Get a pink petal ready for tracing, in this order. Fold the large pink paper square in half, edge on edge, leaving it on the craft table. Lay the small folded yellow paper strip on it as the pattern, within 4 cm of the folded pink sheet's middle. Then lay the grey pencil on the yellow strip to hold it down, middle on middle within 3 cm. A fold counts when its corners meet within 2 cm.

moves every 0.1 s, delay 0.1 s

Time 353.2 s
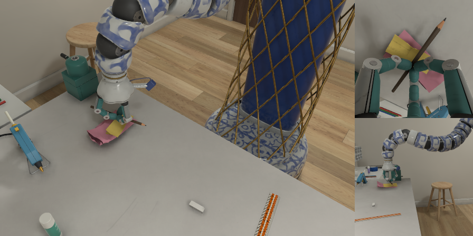C544 R458647398490599504467501405004t500487632i507505633m493505633e513579440

R501513501
hold
hold
R502499500
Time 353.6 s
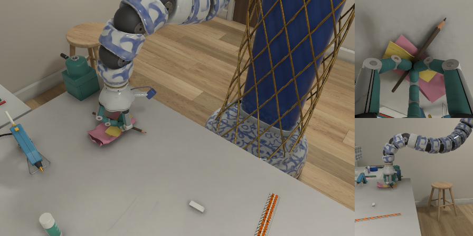C544 R458653398490599504467500406004t500487632i507505633m493505633e513583441

hold
hold
R501499500
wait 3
R501498500i497498497m503498497
Rt500500499i502500498m498501498
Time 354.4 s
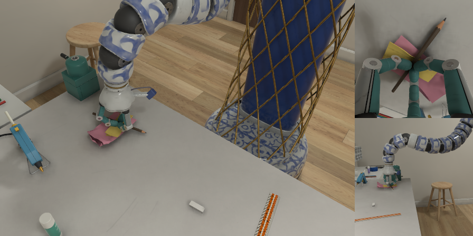C544 R458653398490599504467500406004t500487632i507505633m493505633e513583441

Rt500496500i508504500m492504500
R501499500t500494500i509504500m491504500
Rt500494501i509504501m491504501
Rt500497501i505502501m495502501
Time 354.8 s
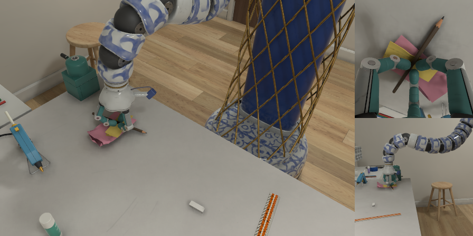C544 R458653398490599504467500406014t500484632i512507632m488507632e513583441

Ri502501500
hold
Rm501500500
hold
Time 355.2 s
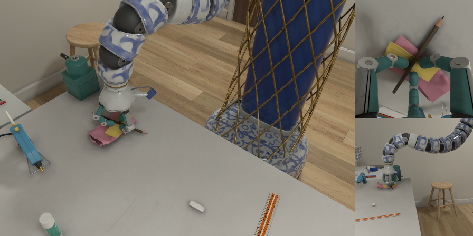C544 R458653398490599504467500406022t500481633i517509632m483509633e513583441

hold
hold
R501498500
R501497500
R501496500m499500500
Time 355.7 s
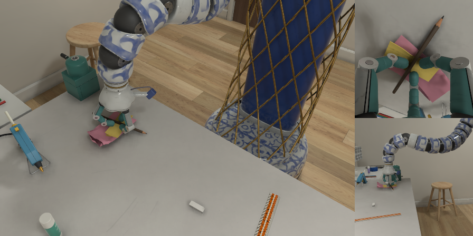C544 R458653398490599504467500406022t500481633i517509632m484509633e513583441

R501495500
R501494500
R501493500
R502492500
